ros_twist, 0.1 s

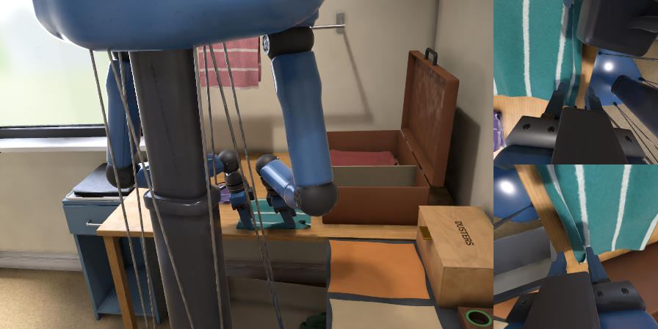R 283 -143 803, 27 -21 -94, 95 20 22, 40. L 246 -7 803, 13 -17 -98, -97 -21 -10, 40. Base. Camera -895 -507 1516, 85 37 -38, 37 -93 -8

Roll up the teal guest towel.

right_twist: {linear: {x: 0.018, y: -0.003, z: 0.068}, angular: {x: 0.04, y: 0.08, z: 0.01}}
right_gripper: {position: 0.045}
left_twist: {linear: {x: 0.026, y: 0.007, z: 0.074}, angular: {x: 0.04, y: 0.06, z: 0.01}}
left_gripper: {position: 0.045}
cmd_vel: {linear: {x: 0.000, y: 0.000}, angular: {z: 0.00}}
